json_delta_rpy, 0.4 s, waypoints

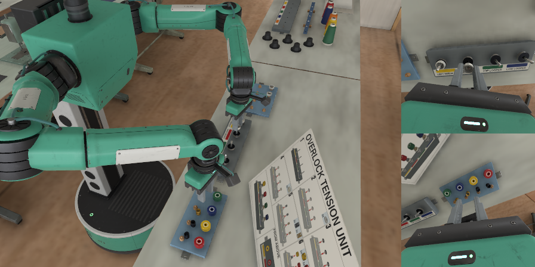R 624 -320 160, 0 -1 -100, -24 -97 1, 27. L 609 47 92, 0 0 -100, -24 -97 1, 22. Base. Camera 799 -753 848, -28 66 -70, 93 37 -2

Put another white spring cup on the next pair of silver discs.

{"right": {"position": {"x": 0.0, "y": -0.1, "z": -0.1}, "rotation": {"roll": -0.1, "pitch": 0.0, "yaw": 0.0}}, "left": {"position": {"x": 0.3, "y": -0.2, "z": -18.6}, "rotation": {"roll": 0.0, "pitch": -0.1, "yaw": 0.0}, "grip": 0.15}}
